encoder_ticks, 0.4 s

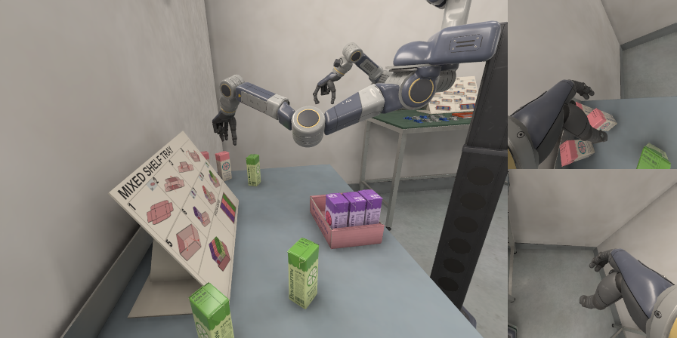R joints 33 90 -61 103 62 -100 56, 502 -103 1143, 0 0 -100, 100 7 0, 62, tips 15 8 125, 23 85 125, 6 85 125, -10 40 66, -21 39 59. L joints 46 77 -48 50 66 -77 -24, 653 408 1050, -1 0 -100, -96 28 0, 82, tips 15 2 125, 23 -95 126, 6 -95 126, -10 -40 66, -21 -39 59. Torso joints 602. Base. Camera -86 1028 1293, 65 -66 -37, -73 -68 -7
2418,3070,1351,3223,2754,908,2690,62,15,8,125,23,85,125,6,85,125,-10,40,66,-21,39,59,2570,2923,1502,2617,2796,1172,1778,82,15,2,125,23,-95,126,6,-95,126,-10,-40,66,-21,-39,59,602,0,0,2048

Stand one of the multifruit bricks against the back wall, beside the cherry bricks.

2418,3070,1351,3223,2754,908,2690,62,15,8,125,23,85,125,6,85,125,-10,40,66,-21,39,59,2554,2923,1502,2535,2755,1234,1800,82,15,2,125,23,-95,126,6,-95,126,-10,-40,66,-21,-39,59,602,0,0,2048
